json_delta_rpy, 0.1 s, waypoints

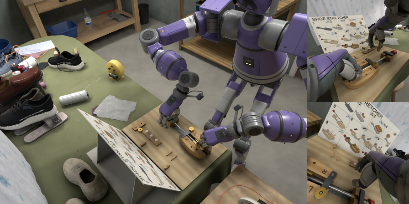R 494 -124 822, 2 -1 -100, 96 -29 3, 31, tips 14 24 124, 23 69 125, 6 70 126, -10 40 66. L 458 34 802, -11 -48 -87, -88 45 -14, 0, tips 15 -42 124, 22 -51 126, 4 -49 125, -11 -46 119. Base. Camera 1008 325 1595, -50 -53 -68, -67 74 -8

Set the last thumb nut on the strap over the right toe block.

{"right": {"position": {"x": 55.7, "y": -84.6, "z": -8.7}, "rotation": {"roll": 0.1, "pitch": -0.1, "yaw": 17.3}, "thumb": {"thumb_x": 0.1, "thumb_y": -0.1, "thumb_z": 0.0}, "index": {"index_x": -0.1, "index_y": -0.3, "index_z": 0.7}, "middle": {"middle_x": 0.0, "middle_y": 0.2, "middle_z": 0.1}, "ring": {"ring_x": 0.0, "ring_y": 0.3, "ring_z": -0.5}}, "left": {"position": {"x": -2.2, "y": 0.9, "z": -6.8}, "rotation": {"roll": 0.0, "pitch": 0.7, "yaw": 0.0}, "thumb": {"thumb_x": 0.9, "thumb_y": -3.9, "thumb_z": -1.1}, "index": {"index_x": -0.8, "index_y": 2.7, "index_z": -1.2}, "middle": {"middle_x": -0.1, "middle_y": -0.3, "middle_z": -0.4}, "ring": {"ring_x": -0.9, "ring_y": -5.5, "ring_z": 3.2}}}
